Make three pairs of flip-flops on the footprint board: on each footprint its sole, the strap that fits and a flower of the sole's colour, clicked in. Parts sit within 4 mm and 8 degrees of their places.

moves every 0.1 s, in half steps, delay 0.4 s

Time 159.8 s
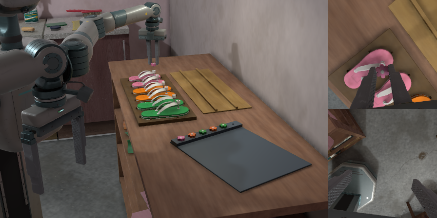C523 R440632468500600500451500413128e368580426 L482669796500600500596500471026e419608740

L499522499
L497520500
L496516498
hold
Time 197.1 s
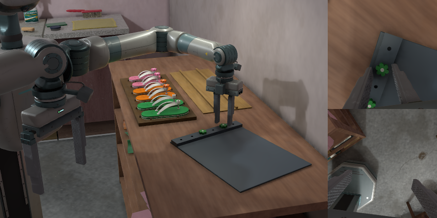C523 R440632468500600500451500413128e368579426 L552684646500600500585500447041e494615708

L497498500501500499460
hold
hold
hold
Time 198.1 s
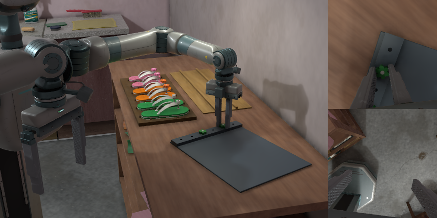C523 R440632468500600500451500413128e368579426 L552687646500600500585500447026e494615708

L459396550500530500500
L441414575500536500500
L427442595501540501500
L418466606500542503500
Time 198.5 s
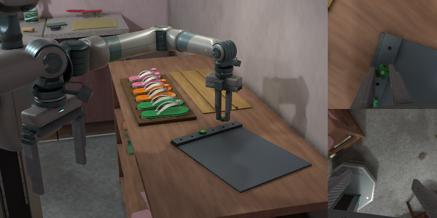C523 R441632468500600500451500413128e368579426 L551680647500600500584500446026e493614709

L414484611500542503500
L411494614501540501500e384494571
L411498614501540501500e379498565
L410498612500542500500e376504557
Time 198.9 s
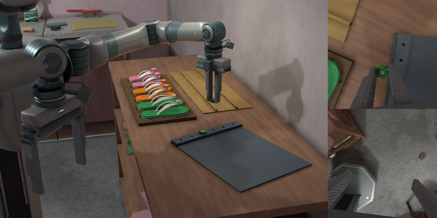C523 R440632468500600500451500413128e368579426 L542664659501600500570499428026e483610717

L412498611500542500500e373500549
L415498608501540501500e380498540
L424498598501536501500e391498531
L434498586501530501500e407498522
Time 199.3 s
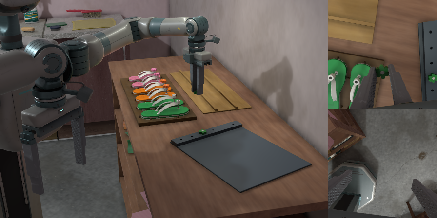C523 R440632468500600500451500413128e368579426 L527663679500600500550500414026e464609730

L447498566501522501500e427498514
L460498549e447502510
L476498530500506500500e467502505
L488498513
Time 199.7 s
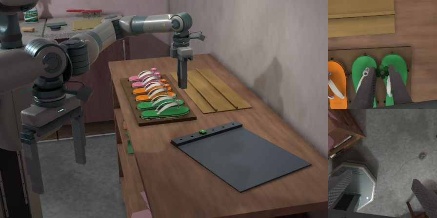C523 R440632468500600500451500413128e368579426 L515663694500600500532500405026e442609737

hold
hold
hold
L494510500
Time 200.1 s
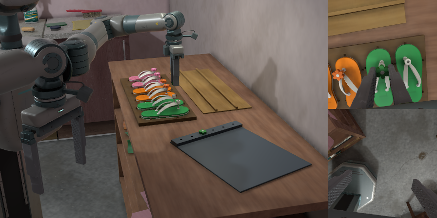C523 R440632468500600500451500413128e368579426 L507663704500600500522500402026e431609739

L492522500
L492534500
L493538498
L496538498
L497534500
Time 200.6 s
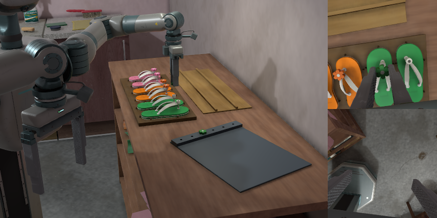C523 R440632468500600500451500413128e368579426 L507664705500600500522500402026e430609739

L497528500
L497524500
L497524500
L497522500e504506499
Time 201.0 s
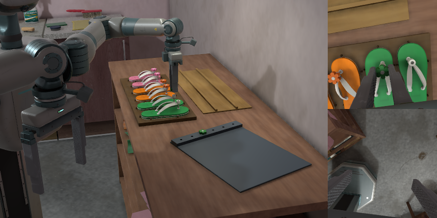C523 R440632468500600500451500413128e368579426 L506671704500600500522500402026e429609739

L497516500e504506499
L497516500e503510500
Le500508500
hold
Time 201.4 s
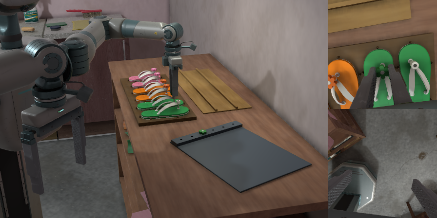C523 R440632468500600500451500413128e368579426 L506675704500600500522500402026e428609739

hold
hold
L497508500
L497500500500498500511
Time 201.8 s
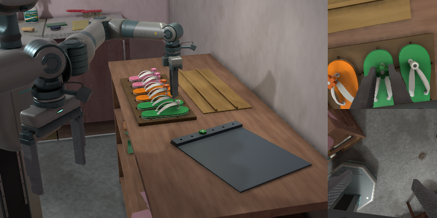C523 R440632467500600500451500413128e368579426 L506675704500600500522500402026e429610739

hold
L499496501
L497492500500500500500
L497494500
hold
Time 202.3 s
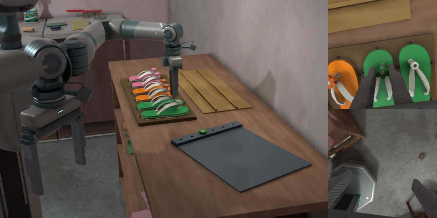C523 R440632467500600500451500413128e368579426 L506675704500600500522500402037e429610739

hold
L497480497
L501464489
L509456462500496500500
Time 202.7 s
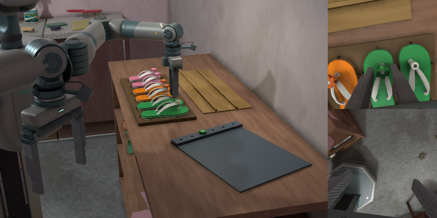C523 R440632468500600500451500413128e368579426 L506675704500600500522500403037e429610739

L521460433500492500500
L532472401500488500500
L539482382500484500504
L543490371500480500500e618504470
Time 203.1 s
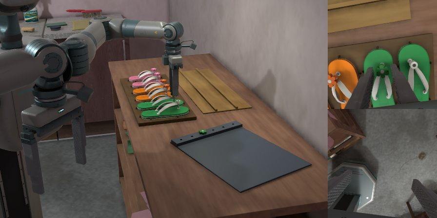C523 R440632468500600500451500413128e368579426 L506673704500600500522500403037e429609739

L543496365500478500500e627510462
L543498365499478499500
L543498365499478499500
L543498365499478499500
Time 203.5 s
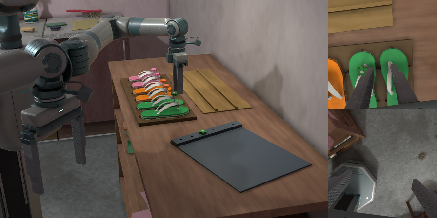C523 R440632468500600500451500413128e368579426 L511667690500600500528500404039e441608737

L543500365500478500500
L543506368500480500500
L541514375499480499500
L534528391499482499500
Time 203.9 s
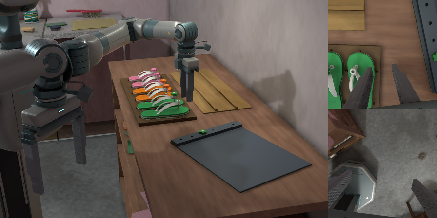C523 R441632468500600500451500413128e368579426 L518667670500600500539500408041e463609730

L526540415499486499500
L516546446
L507544472
L501530489
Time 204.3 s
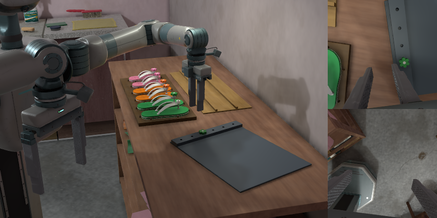C523 R441632468500600500451500413128e368579426 L527668645500600501551501414041e484610717

hold
hold
hold
hold
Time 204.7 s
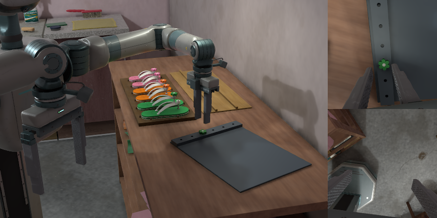C523 R440632467500600500451500413128e368579426 L531675634500600501557501418041e493613709

L499510501
L499524501
L499536501500502500500
L500540500
L499536499
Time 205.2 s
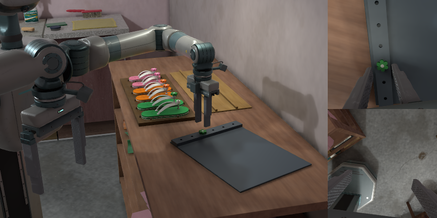C523 R440632468500600500451500413128e368579426 L531678633500600500557500418041e493613709

L499528499
L497516500
hold
hold
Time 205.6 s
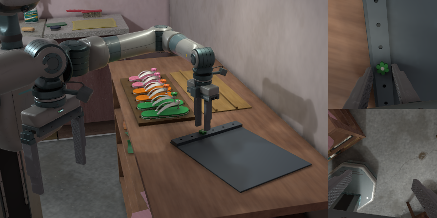C523 R440632468500600500451500413128e368579426 L531682634500600500556500417041e493615709

L499498501500500500460
hold
hold
hold
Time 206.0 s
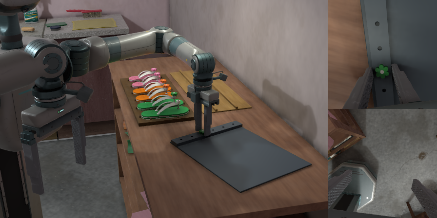C523 R440632468500600500451500413128e368579426 L531687633500600500556500417041e493616709

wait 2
L497474500
L497448503
L494416514500506500500
L487398528500512500500
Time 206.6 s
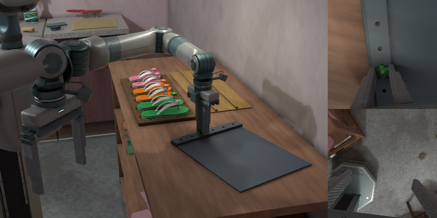C523 R440632468500600500451500413128e368579426 L531687633500600500556500417026e493616709

L479398554500516500500
L469412579500520500500
L460440603500522500500
L455464618500522500500
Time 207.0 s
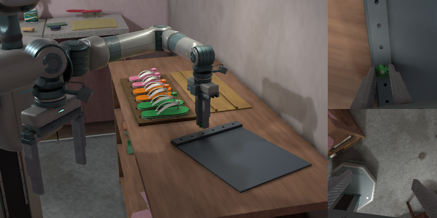C523 R440632468500600500451500413128e368579426 L531680634500600500555500417026e492614710

L452484626501522501500
L450492628501522501500e387498569
L450496625501522501500e386502562
L452498621501522501500e387504553
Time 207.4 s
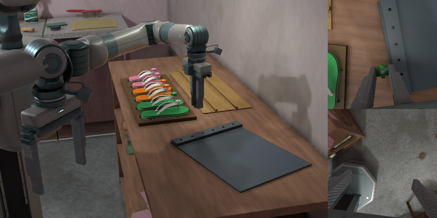C523 R440632468500600500451500413128e368579426 L526664648501600500544499410026e483610718

L458498610501520501500e400500541
L462500596501516501500e413502532
L472498573501512499500
L479498554
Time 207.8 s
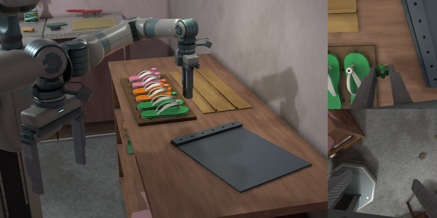C523 R440632468500600500451500413128e368579426 L518663669500600500532500405026e463609730

L487498533501504499500
hold
hold
hold
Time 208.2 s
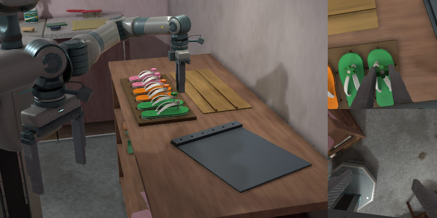C523 R440632468500600500451500413128e368579426 L512663685500600500523500403026e447610736

hold
L493510498
L490522498
L490534498
L493538498
